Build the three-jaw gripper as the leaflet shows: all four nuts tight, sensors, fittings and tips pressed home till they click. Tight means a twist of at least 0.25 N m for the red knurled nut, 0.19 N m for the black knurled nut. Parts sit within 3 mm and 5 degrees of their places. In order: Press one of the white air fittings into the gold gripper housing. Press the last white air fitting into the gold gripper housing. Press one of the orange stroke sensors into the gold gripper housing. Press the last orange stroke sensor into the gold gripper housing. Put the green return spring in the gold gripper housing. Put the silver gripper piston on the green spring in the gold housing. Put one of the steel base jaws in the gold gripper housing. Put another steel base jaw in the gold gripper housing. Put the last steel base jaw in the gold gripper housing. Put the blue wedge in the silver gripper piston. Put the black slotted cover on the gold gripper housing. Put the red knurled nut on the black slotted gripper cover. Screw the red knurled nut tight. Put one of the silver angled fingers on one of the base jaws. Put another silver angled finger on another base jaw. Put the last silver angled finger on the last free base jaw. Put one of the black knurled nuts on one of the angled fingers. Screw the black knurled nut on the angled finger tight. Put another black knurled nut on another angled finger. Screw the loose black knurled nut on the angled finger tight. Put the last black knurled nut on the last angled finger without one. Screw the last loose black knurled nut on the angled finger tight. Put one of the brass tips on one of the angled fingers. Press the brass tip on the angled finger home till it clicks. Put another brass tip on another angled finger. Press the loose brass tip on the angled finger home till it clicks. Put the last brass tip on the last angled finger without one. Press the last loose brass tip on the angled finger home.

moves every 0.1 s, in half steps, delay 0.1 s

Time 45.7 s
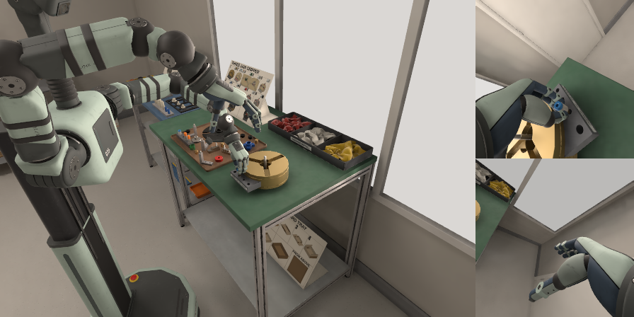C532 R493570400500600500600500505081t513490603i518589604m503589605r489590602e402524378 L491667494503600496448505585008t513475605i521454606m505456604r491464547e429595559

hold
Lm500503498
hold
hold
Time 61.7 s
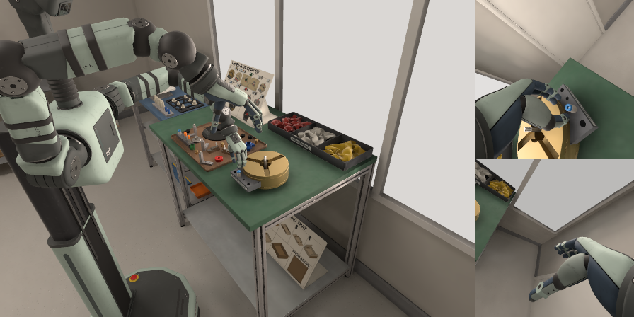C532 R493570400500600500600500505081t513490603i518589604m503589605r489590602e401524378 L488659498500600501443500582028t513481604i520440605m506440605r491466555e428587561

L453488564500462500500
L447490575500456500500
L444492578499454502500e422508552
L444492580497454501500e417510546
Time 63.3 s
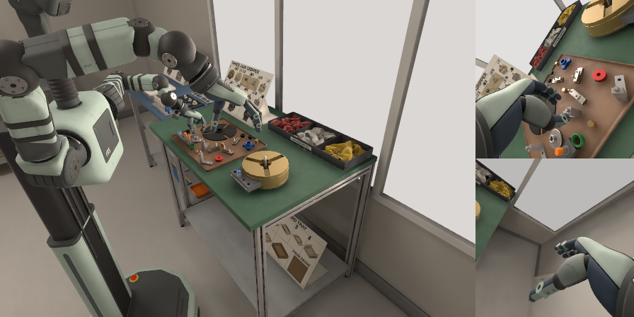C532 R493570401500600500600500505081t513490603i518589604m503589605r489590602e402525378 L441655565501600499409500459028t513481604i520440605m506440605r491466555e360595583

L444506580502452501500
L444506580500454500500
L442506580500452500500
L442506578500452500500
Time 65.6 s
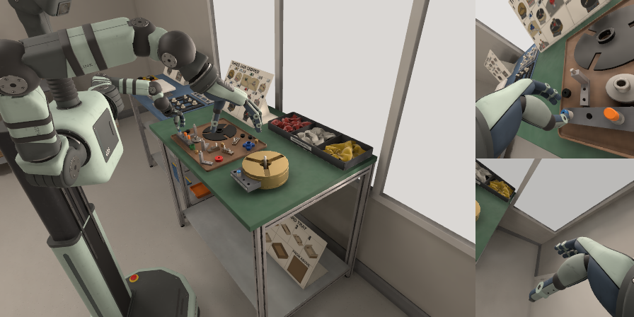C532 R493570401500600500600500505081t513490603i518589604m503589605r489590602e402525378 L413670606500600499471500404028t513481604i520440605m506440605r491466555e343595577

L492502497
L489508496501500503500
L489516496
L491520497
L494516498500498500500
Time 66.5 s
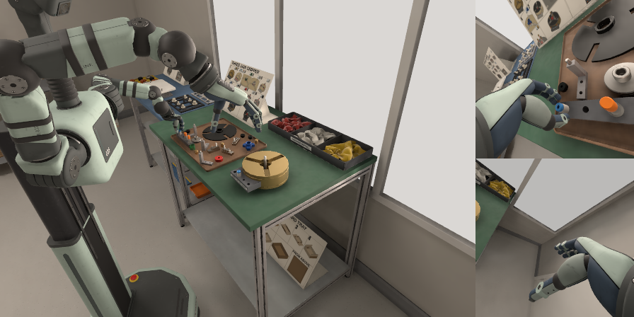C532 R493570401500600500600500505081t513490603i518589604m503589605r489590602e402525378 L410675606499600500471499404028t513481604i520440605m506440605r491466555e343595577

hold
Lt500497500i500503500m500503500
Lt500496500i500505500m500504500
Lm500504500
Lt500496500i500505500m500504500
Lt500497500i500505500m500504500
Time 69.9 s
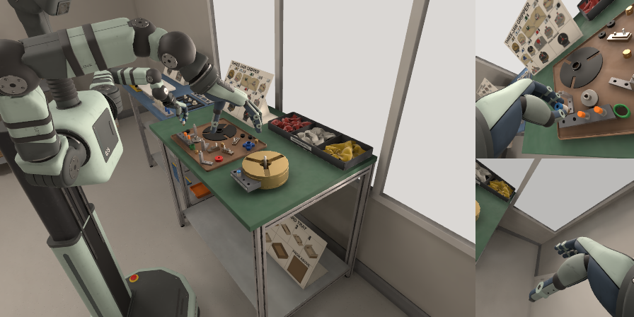C532 R493570400500600500600500505081t513490603i518589604m503589605r489590602e402525378 L424652587499600500444499417008t512472604i520452606m504451605r491464547e350588580

L560492408500544500500
L560492408498542499500
L561492406498542499500
L561492405500544500500
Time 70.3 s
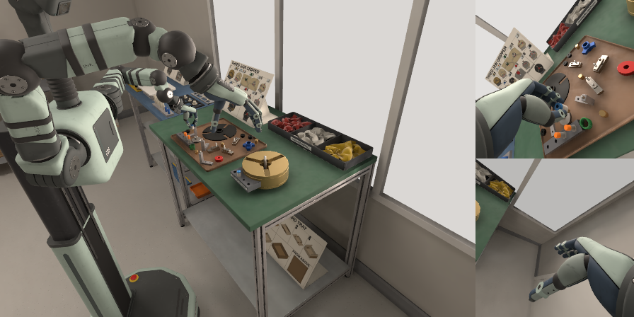C532 R493570401500600500600500505081t513490603i518589604m503589605r489590602e402524378 L438650568499600500420499440008t512472604i520452606m504451605r491464547e364589583

L561496406500544500500
L561498406498544499500
L560498408498542499500
L561498406501542498500e588510483
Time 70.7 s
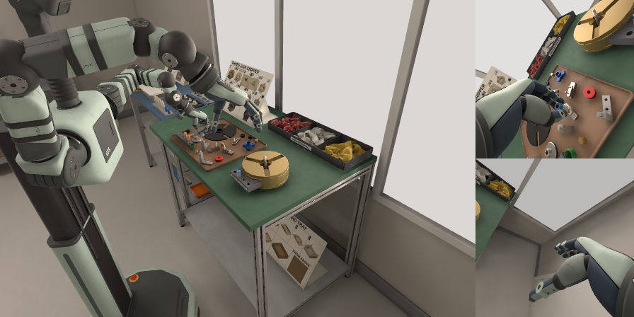C532 R493570401500600500600500505081t513490603i518589604m503589605r489590602e402524378 L454650545498600500404499473008t512472604i520452606m504451605r491464547e388590583

L561500406501544498500e583514479
L561502406498544499500e577512471
L560502408498542499500e576512468
L560504408498542499500e575514464
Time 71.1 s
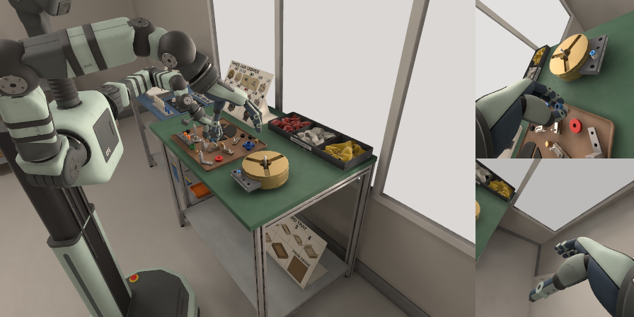C532 R493570400500600500600500505081t513490603i518589604m503589605r489590602e402524378 L466650528499600500400499502008t512472604i520452606m504451605r491464547e402592579

L560504408498542499500e573512459
L560504408501542498500e573512453
L560506408501542498500e571512446
L560508410499542497500e567512438
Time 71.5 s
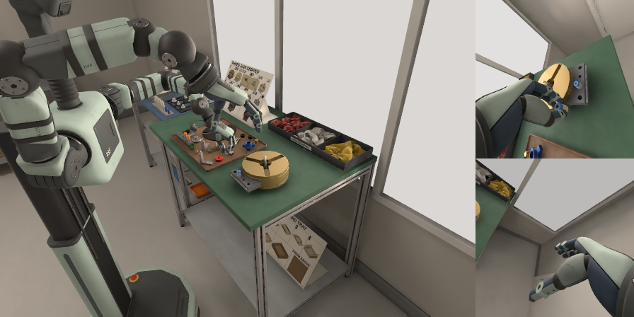C532 R493570400500600500600500505081t513490603i518589604m503589605r489590602e402525378 L480651508499600500406499533008t512472604i520452606m504451605r491464547e418595569

L553512418499538497500e558512439
L542522432500532500500i498509496m501505498e548514444
L528534454498522499500e530520460
L513546479498512499500e514526477
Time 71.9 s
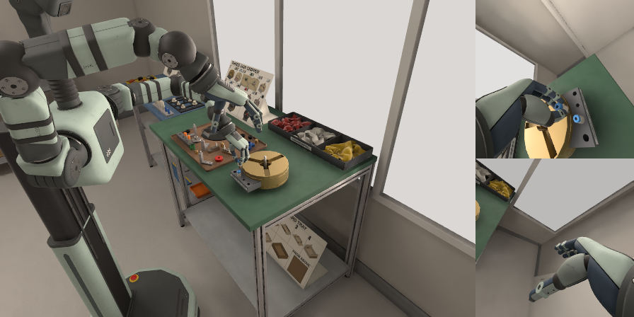C532 R493570400500600500600500505081t513490603i518589604m503589605r489590602e401524378 L492655491499600501419499558008t512472604i520452606m505451605r491464547e431597557

L502542494e503526491
L498530499
L497516501
hold
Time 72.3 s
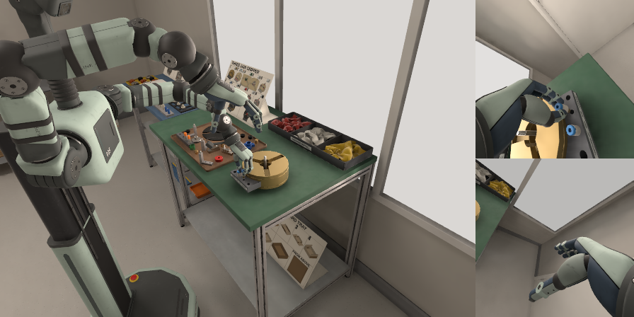C532 R493570400500600500600500505081t513490603i518589604m503589605r489590602e401525378 L494664488499600500422499563008t512473604i520452605m506451605r491464547e432602554

L498500499501500498500
hold
hold
L497498501
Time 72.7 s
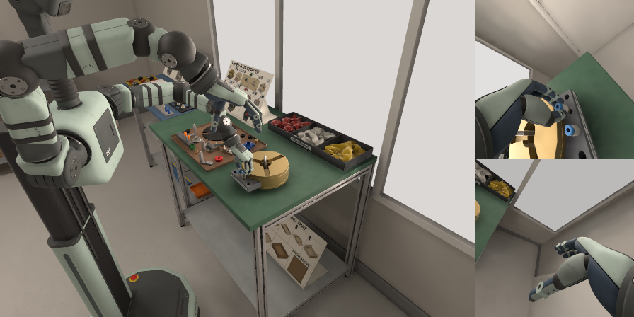C532 R493570400500600500600500505081t513490603i518589604m503589605r489590602e401525378 L494665488500600500422500563008t512473604i520452605m506451605r491464547e432602554

hold
L497498503
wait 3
L498500499
L498502499
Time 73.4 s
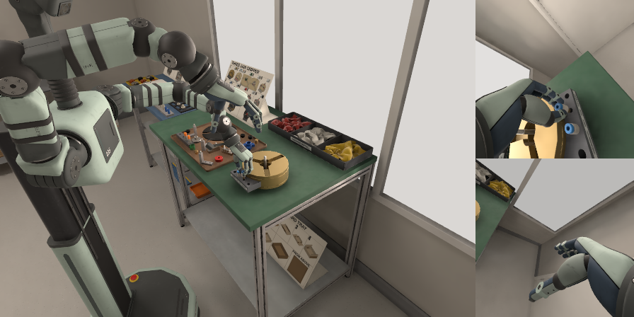C532 R493570400500600500600500505081t513490603i518589604m503589605r489590602e401525378 L494665488500600500422500563008t512473604i520452605m506451605r491464547e432602554

L498506499
L498508499
L496510499
L496512501
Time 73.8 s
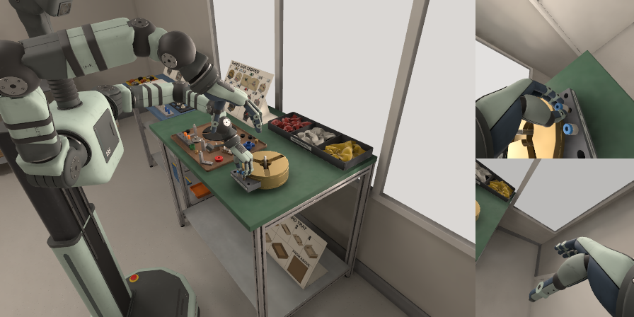C532 R493570400500600500600500505081t513490603i518589604m503589605r489590602e401525378 L494666488500600500422500563008t512473604i520452605m506451605r491464547e432603554

L496516501
L497520503
L499498502
L499498504
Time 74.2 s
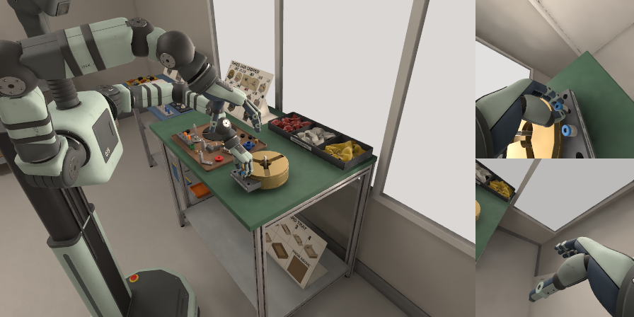C532 R493570400500600500600500505081t513490603i518589604m503589605r489590602e402525378 L494666487501600500422501563008t512473604i520452605m506452604r491464547e432603554

hold
hold
hold
hold
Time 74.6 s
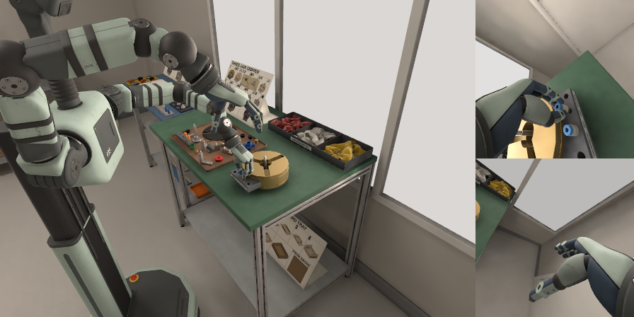C532 R493570400500600500600500505081t513490603i518589604m503589605r489590602e402525378 L495666488500600500422500563009t512473604i520452605m506452605r491464547e432603554

L497498501
L497494501t503486495i499508497
L497490501
L497488501
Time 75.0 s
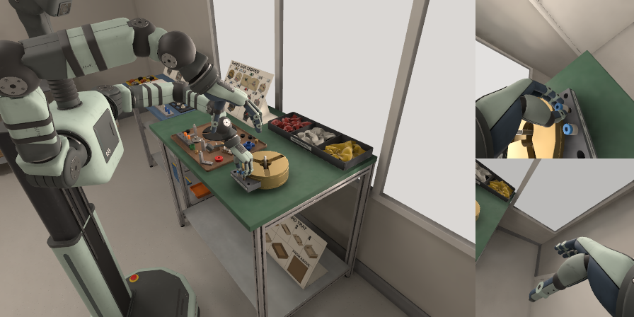C532 R493570400500600500600500505081t513490603i518589604m503589605r489590602e401525378 L494666488499600500422499563008t513473604i520452605m506452605r491464547e432602554

hold
hold
hold
hold
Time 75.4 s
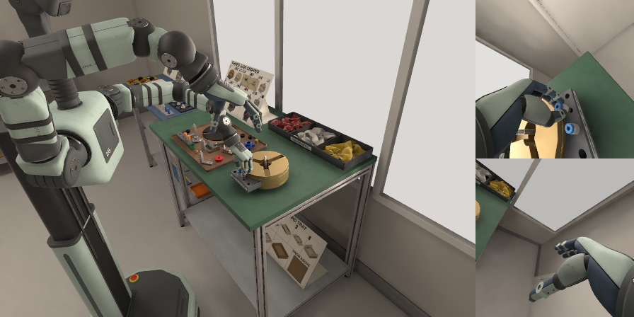C532 R493570400500600500600500505081t513490603i518589604m503589605r489590602e401525378 L494664488500600500422500563008t513473604i521452605m506451605r491464547e432602554

hold
hold
L497500497
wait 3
L497500501499500497500
L497502503497500495500
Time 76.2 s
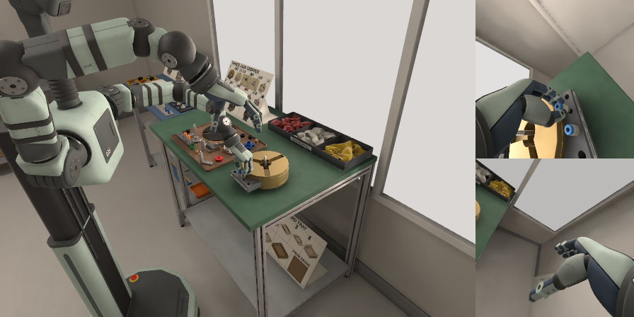C532 R493570400500600500600500505081t513490603i518589604m503589605r489590602e401525378 L494665488500600500422500563008t513473604i521452605m506451605r491464547e432602554

L497506503
L497508501499500497500
L498510499
L498512499
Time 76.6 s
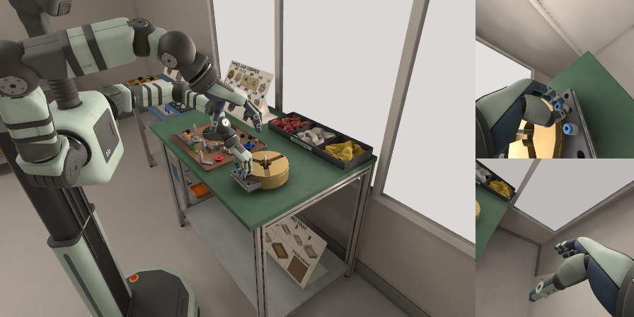C532 R493570400500600500600500505081t513490603i518589604m503589605r489590602e401525378 L494666488502600499422502563008t513473604i521452605m506451605r491464547e431603555

L498510499
L498510499
L499510502
L499510502
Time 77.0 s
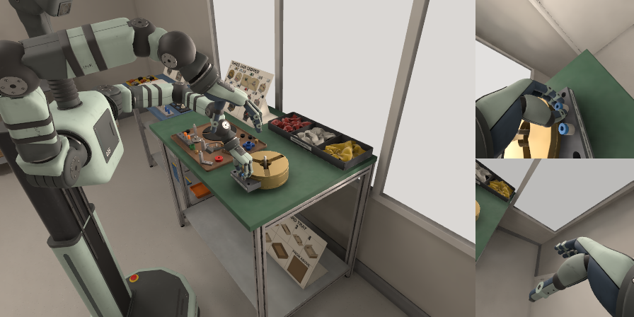C532 R493570400500600500600500505081t513490603i518589604m503589605r489590602e401525378 L494669488502600499422502563008t513473604i521452605m506451605r491464547e431604555

L497512501
L499514502
L499514502
L500500500
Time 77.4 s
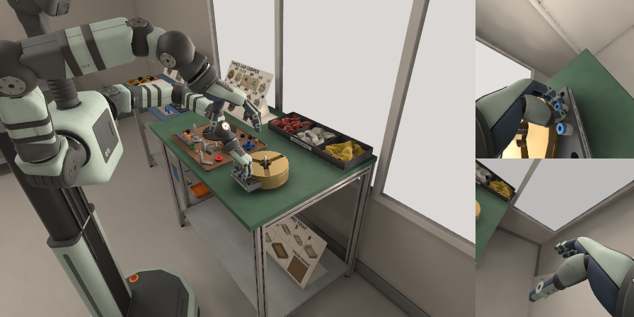C532 R493570400500600500600500505081t513490603i518589604m503589605r489590602e402525378 L494669488503600498422503563008t513473604i521453605m506452604r491464547e431605555

hold
hold
hold
hold
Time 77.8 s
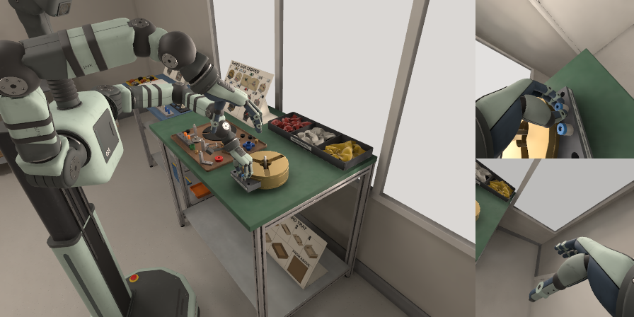C532 R493570400500600500600500505081t513490603i518589604m503589605r489590602e402525378 L494669488502600499422503563008t513473604i521453605m506452604r491464547e431604555

hold
L499498502
L499494502
hold
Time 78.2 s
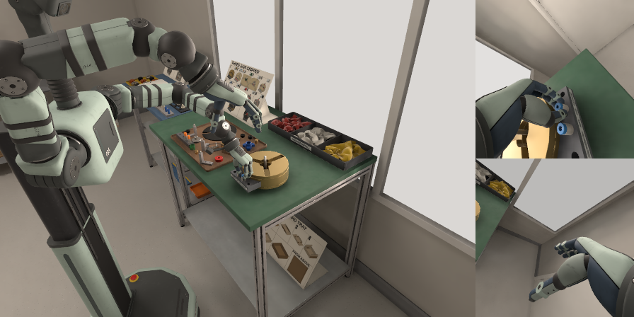C532 R493570400500600500600500505081t513490603i518589604m503589605r489590602e402525378 L494669488502600499422502563008t514473604i521453605m506452605r491464547e431604555

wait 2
Lt500493498i499504499m500502499
Lt500501500i500501500m500501500
Li500499500m500499500
Lt500501500
L497498501i500499500m500499500
Lt500501500i500499500m500498500
Lt500504500i500496500m500495500
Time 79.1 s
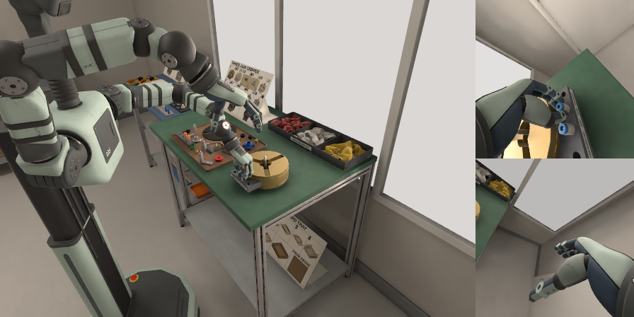C532 R493570400500600500600500505081t513490603i518589604m503589605r489590602e401525378 L494669488502600499422503563012t514475604i521450606m506451605r491464547e431604555

Li500495499
Lt500502500
Li499496500m500497500r500501504
L498498499t499499500m500497500
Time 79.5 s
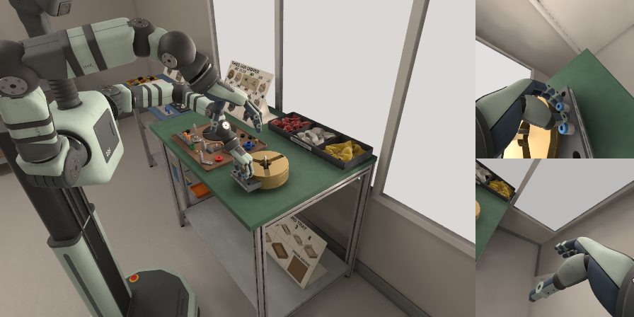C532 R493570400500600500600500505081t513490603i518589604m503589605r489590602e401525378 L494669488502600499422503563020t513479604i521446605m506446605r491464547e431604555

L498494499r500501504
L498488499r500501505
L496482499
L496476499r500501504
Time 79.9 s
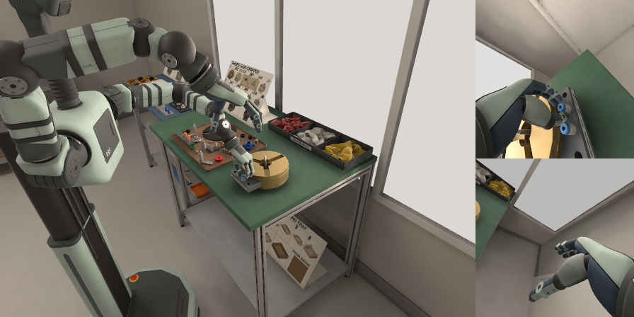C532 R493570400500600500600500505081t513490603i518589604m503589605r489590602e401525378 L495667488502600499422503563022t513478604i520444605m506444605r492466553e431603555

L497468501
L493464508500498500500
L483464520500494500500
L470468539500488500500
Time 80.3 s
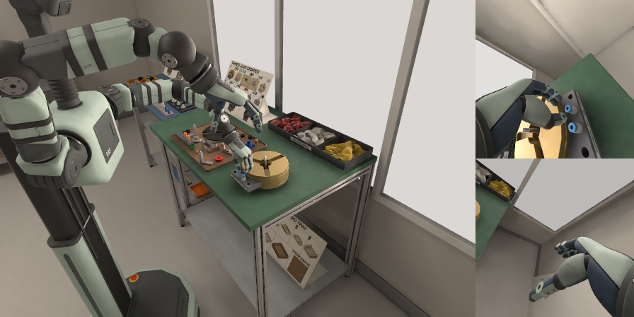C532 R493570400500600500600500505081t513490603i518589604m503589605r489590602e401525378 L494661489502600499421503562022t513478604i520444605m506444605r492466556e431600556

L454480561502484501500e457492547
L442486578502480501500e438498559
L435490588499476502500
L430492595499474502500
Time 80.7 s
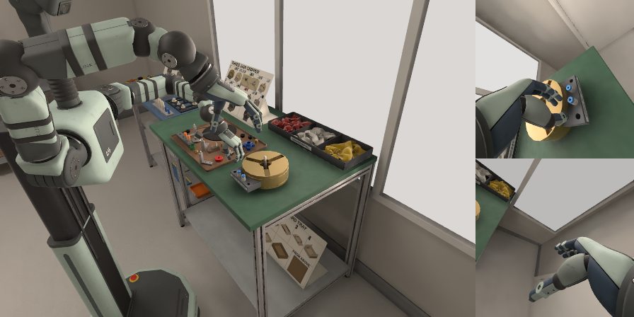C532 R493570400500600500600500505081t513490603i518589604m503589605r489590602e401524378 L483656503502600500414502551022t513478604i520444605m506444605r492466556e421598567

L430492595500472500500
L430492595502472501500
L430496595501474503500
L430498595499474502500
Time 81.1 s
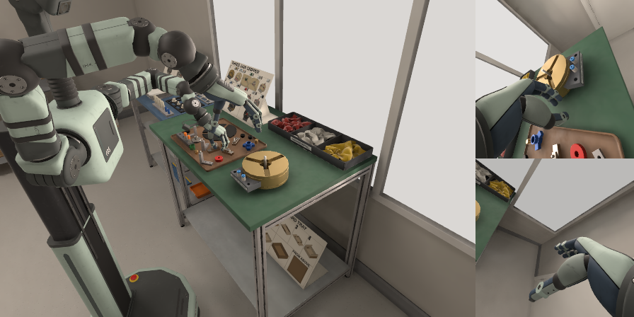C532 R493570400500600500600500505081t513490603i518589604m503589605r489590602e402524377 L466655527502600500404502529022t513478604i520444605m506444605r492466556e394593581

L430498595499474502500
L430500595501474503500
L430502595502474501500
L430504597500472500500
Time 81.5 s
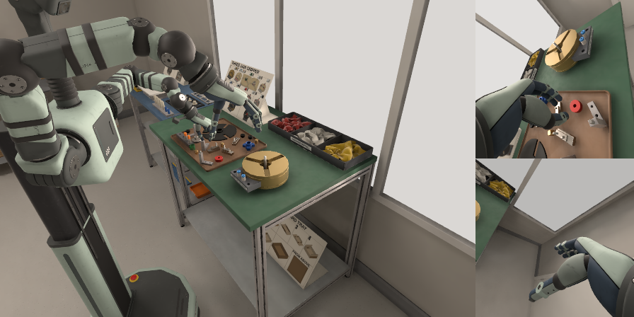C532 R493570401500600500600500505081t513490603i518589604m503589605r489590602e402524378 L453655545501600500401501512022t513478604i520444605m506444605r492466556e375590584

L430506595499474502500
L431506593501474503500e408482478
L434506590502474501500e418478473
L441508582500476500500
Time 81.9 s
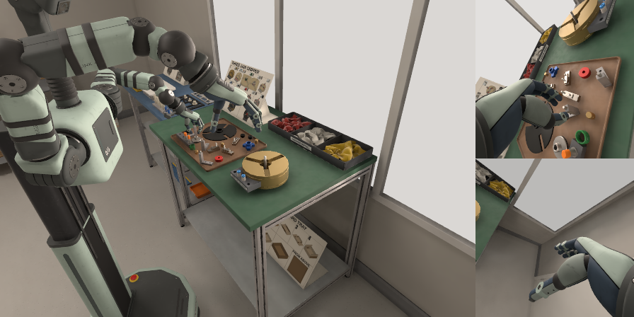C532 R493570401500600500600500505081t513490603i518589604m503589605r489590602e402524378 L436656568500600500401500489022t513478604i520444605m506444605r492466556e347585579

L449512570500480500500
L461520552500486500500
L475532530500492500500
L487534515500496500500
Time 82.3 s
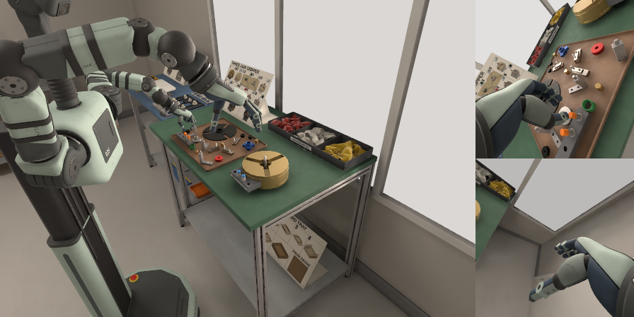C532 R493570401500600500600500505081t513490603i518589604m503589605r489590602e402525378 L427660580500600500402500478022t513478604i520444605m506444605r492466556e340584575

L496526505
L498514499
hold
hold
